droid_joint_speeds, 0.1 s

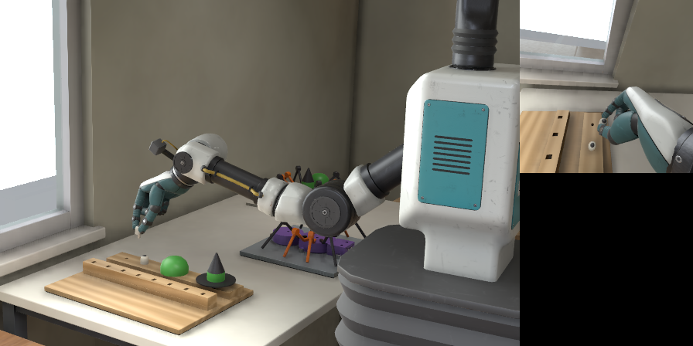R joints 44 -5 62 -5 -62 39, 704 -165 99, 20 38 -90, 88 -47 0, 3, tips 15 34 124, 16 60 125, 6 44 69, -10 41 61, -21 40 55. Torso joints 400. Base. Camera -299 1294 663, 43 -87 -24, -89 -45 3

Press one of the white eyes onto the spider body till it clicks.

[-0.59, 0.10, 1.16, -0.33, -0.58, 0.47, 1.00, 0.000, 0.000, 0.000, 0.000, 0.000, 0.000, 0.000, 0.000, -0.009, 0.000, 0.011, -0.009, -0.008, -0.005, -0.009, 0.000, 0.000, 0.000, 0.00]
